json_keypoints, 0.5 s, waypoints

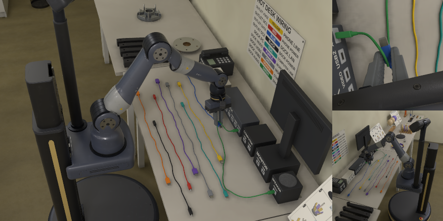R 568 -27 64, 5 -21 -98, -99 -17 -1, 14. Base. Camera -40 -1261 1280, 21 73 -65, 97 -26 2
{"arm": {"points": [562.1, -2.4, 181.4, 584.4, -24.2, 64.3, 550.9, -29.9, 63.9]}, "base": [0.0, 0.0, 0.000]}

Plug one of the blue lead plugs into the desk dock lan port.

{"arm": {"points": [564.3, 71.2, 193.9, 589.3, 58.7, 76.7, 574.2, 45.5, 76.6]}, "base": [0.1, -0.4, -0.002]}
